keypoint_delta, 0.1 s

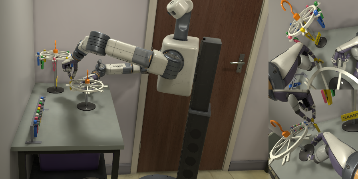R -223 676 1682, 24 42 -88, -97 1 -26, 43, tips 15 17 124, 23 75 125, 7 76 126, -10 40 66, -21 39 60. L -323 588 1661, 0 100 0, 82 0 -57, 3, tips 16 -33 124, 16 -58 125, 6 -44 66, -10 -42 59, -21 -41 53. Base. Camera 748, 3 36 93, 100 -10 0

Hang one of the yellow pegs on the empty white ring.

R500500500505500501496500499t500500500i500501500m500501500r500500500l500500500 L501500497500500501508500496t501493498i501506498m500500501r500501501l500501501 B500500500
